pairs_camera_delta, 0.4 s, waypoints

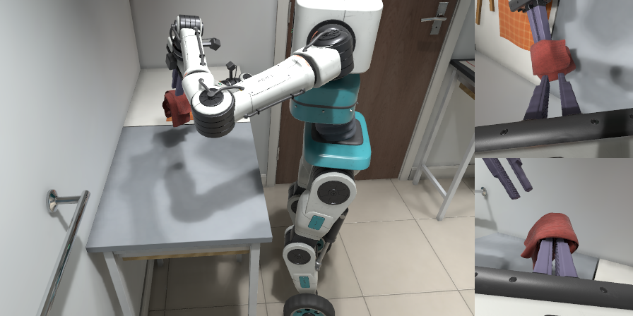R -189 -194 1292, -85 31 -43, -53 -42 74, 6. L -186 -217 1179, -24 43 87, 42 86 -30, 18. Base. Camera 1564, 0 -80 -60

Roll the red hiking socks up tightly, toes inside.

R: position x=+0 y=+0 z=-1 rotation rx=-0.1 ry=+0.0 rz=-0.2 grip=-5 | L: rotation rx=-0.2 ry=+0.0 rz=+0.0 | base forward=+0 left=+0 turn_left=+0.0
